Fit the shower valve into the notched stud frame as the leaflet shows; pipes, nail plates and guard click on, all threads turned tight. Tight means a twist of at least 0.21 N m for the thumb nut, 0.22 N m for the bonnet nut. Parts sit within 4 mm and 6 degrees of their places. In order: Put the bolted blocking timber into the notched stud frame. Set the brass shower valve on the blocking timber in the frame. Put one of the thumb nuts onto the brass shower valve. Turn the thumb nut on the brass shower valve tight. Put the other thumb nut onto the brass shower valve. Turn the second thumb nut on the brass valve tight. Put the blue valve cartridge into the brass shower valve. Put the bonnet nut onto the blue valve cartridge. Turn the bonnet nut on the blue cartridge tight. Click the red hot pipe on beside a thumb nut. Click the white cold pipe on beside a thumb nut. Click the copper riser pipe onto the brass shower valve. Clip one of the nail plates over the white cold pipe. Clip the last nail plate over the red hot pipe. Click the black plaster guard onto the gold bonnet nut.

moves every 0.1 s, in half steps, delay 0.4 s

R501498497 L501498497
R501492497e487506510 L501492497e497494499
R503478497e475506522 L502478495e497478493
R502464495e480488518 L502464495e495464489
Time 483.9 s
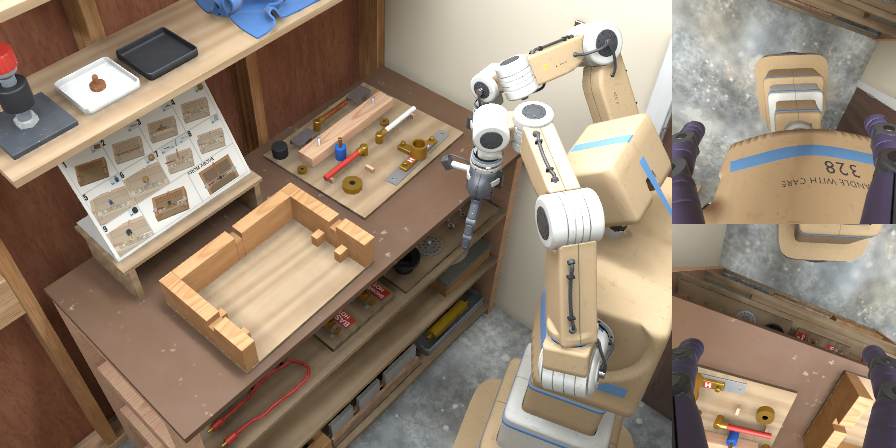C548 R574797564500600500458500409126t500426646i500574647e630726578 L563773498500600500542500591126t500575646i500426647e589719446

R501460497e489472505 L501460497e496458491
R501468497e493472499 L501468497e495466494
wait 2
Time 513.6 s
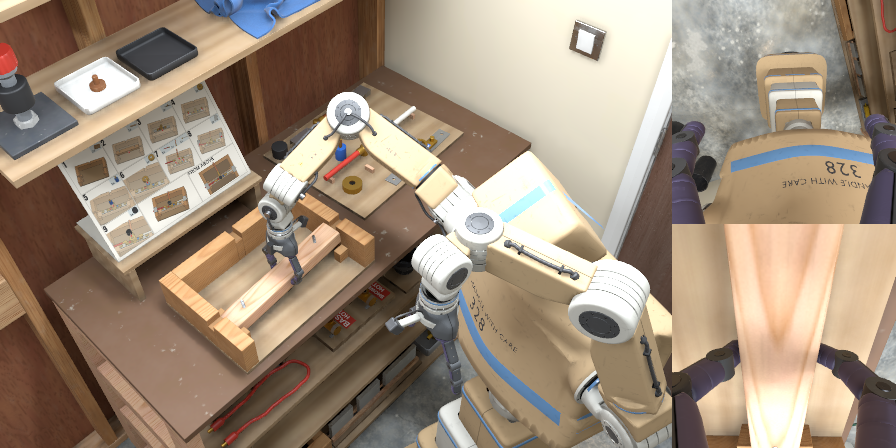C548 R456848523498600495574498433051t500462645i500529646e499749552 L533765414500600500456500590126t500575646i500426647e592711399

R504498500
hold
hold
R503502501505500498500
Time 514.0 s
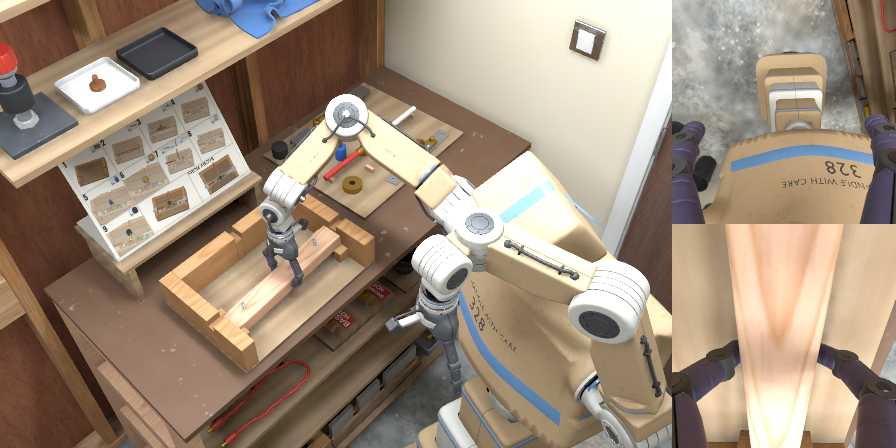C548 R456850523498600495574498433051t500462645i500530646e499750551 L533765414500600500456500590126t500575646i500426647e592711399

R504510500511500495500
R504514498
R504510498
hold
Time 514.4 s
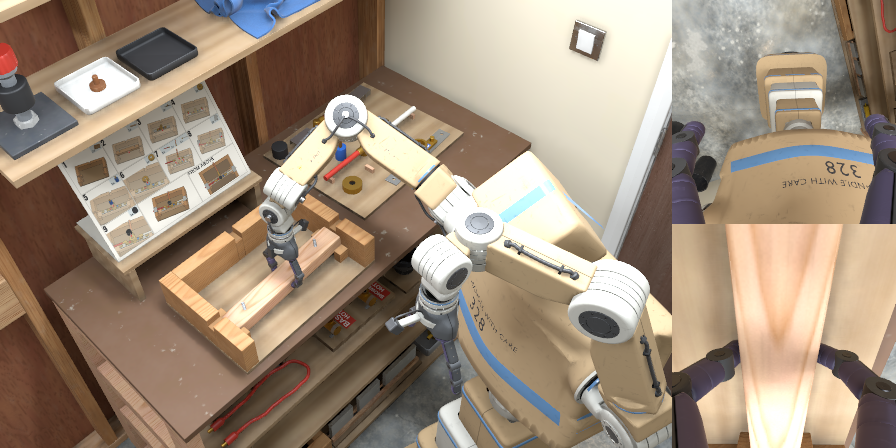C548 R456850523498600495574498433051t500462645i500530646e498750550 L533765414500600500456500590126t500575646i500426647e592711399

hold
hold
hold
R502500499t500519496i500473491
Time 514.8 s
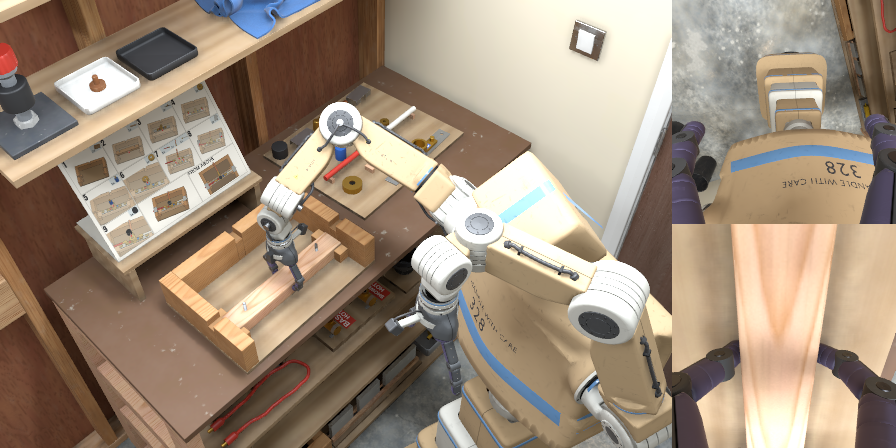C548 R456853523500600500574500433051t500462645i500530646e496750547 L533765414500600500456500590126t500575646i500426647e592711399

Rt500499500i500499500
Rt500498500i500502500
Rt500496500i500503500
Rt500490500i500513500
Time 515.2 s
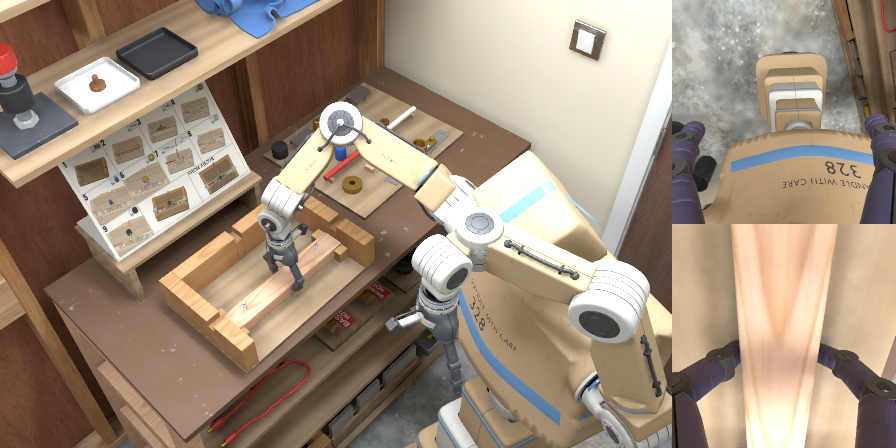C548 R456853523500600500574500433051t500462645i500530646e496750547 L533765414500600500456500590126t500575646i500426647e592711399

R504496500t500488501i500517500
Rt500495501i500513500
Rt500501501i500505500
Rt500504500
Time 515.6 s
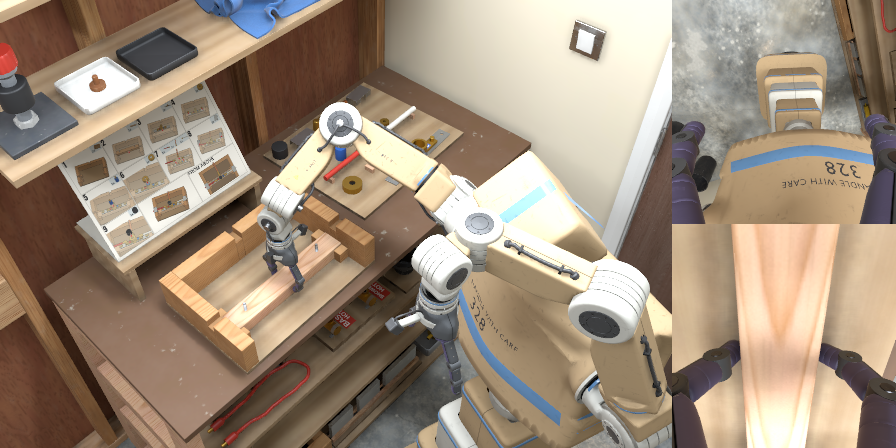C548 R456854523500600499574500433061t500457645i500535646e495751547 L533765414500600500456500590126t500575646i500426647e592711399

Ri500499500
hold
hold
R510470507t500503500i500495500
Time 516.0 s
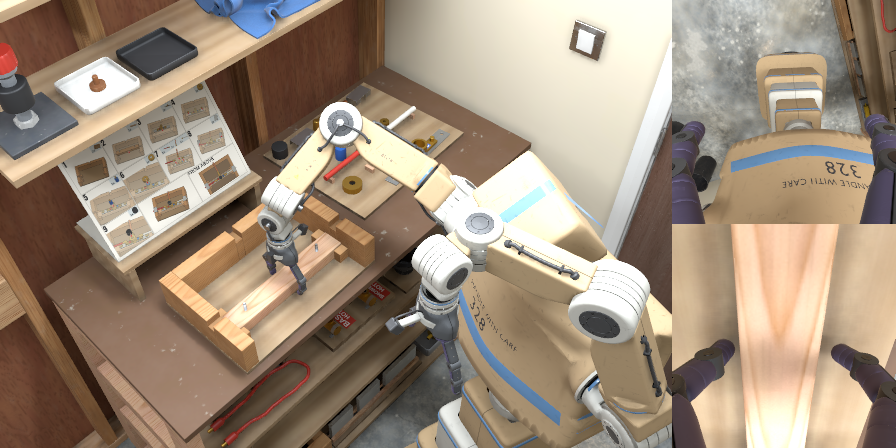C548 R456854523500600499574500433076t500454646i500547647e496751547 L533765414500600500456500590126t500575646i500426647e592711399

R515444519
R520432544502502499500t500503500i500495500
R522434567t500501500i500499500
R519442584502504499500t500509499i500486498
R516450592500504500500t500503500i500498500
R515458596502504499500t500512499i500483498
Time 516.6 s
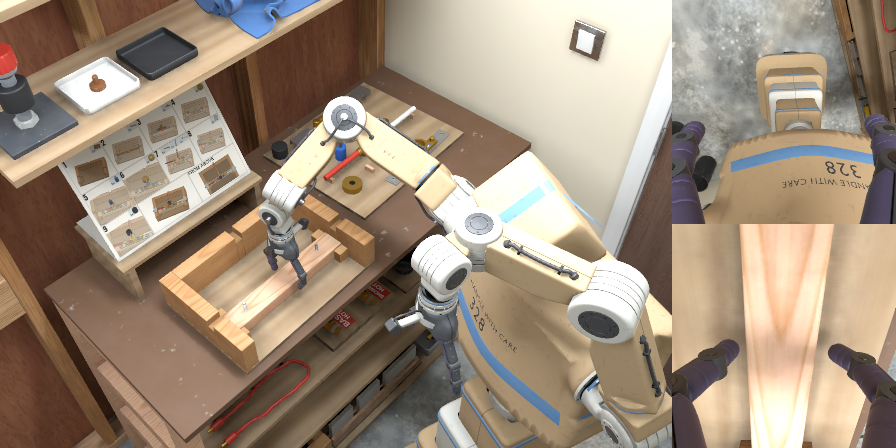C548 R458846526500600499574500433070t500456646i500543647e501746552 L533765414500600500456500590126t500575646i500426647e592711399

R517464600502504499500t500498501i500505501
R522470600t500497500
R529474601502504499500
R538480597
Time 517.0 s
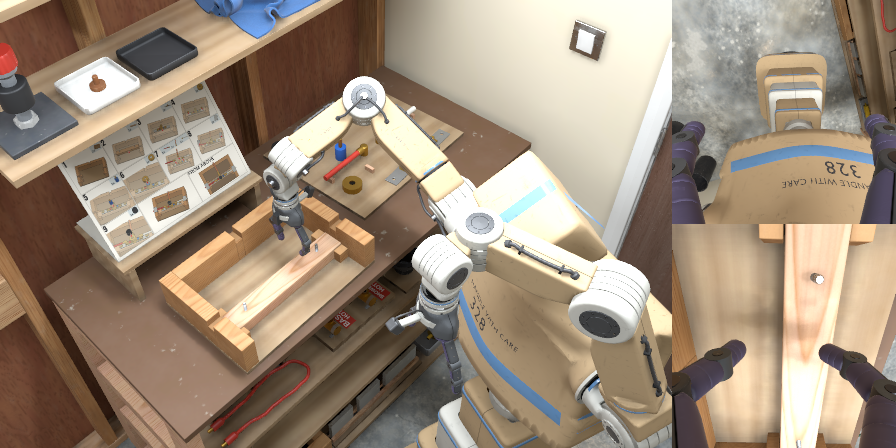C548 R461835544499600499572500431057t500462646i500536646e511744562 L533765414500600500456500590126t500575646i500426647e592711399

R548486595502504499500e537490518
R557490591
R565490589504504500500
R571494584
